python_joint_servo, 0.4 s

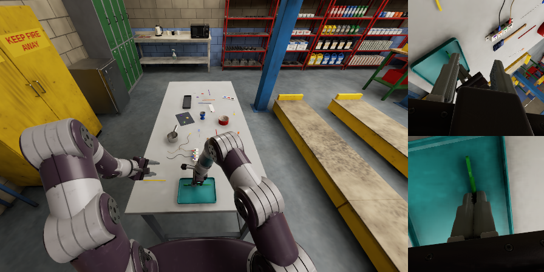R joints -23 55 13 89 43 22 73, 460 45 22, 1 28 -96, 100 0 1, 5. L joints 27 26 14 120 88 39 -45, 462 234 182, 50 -45 -74, 70 -30 65, 45. Torso joints 786. Base. Camera 26 0 807, 73 -2 -69, -3 -100 0
right.servo_j([-0.404, 0.952, 0.224, 1.549, 0.751, 0.387, 1.273])
right.gripper.move(0.005)
left.servo_j([0.465, 0.454, 0.244, 2.094, 1.528, 0.678, -0.783])
left.gripper.move(0.045)
torso.move(0.786)
base.move(0.000, 0.000, 0.000)

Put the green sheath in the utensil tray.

right.servo_j([-0.404, 0.952, 0.222, 1.550, 0.746, 0.388, 1.279])
right.gripper.move(0.024)
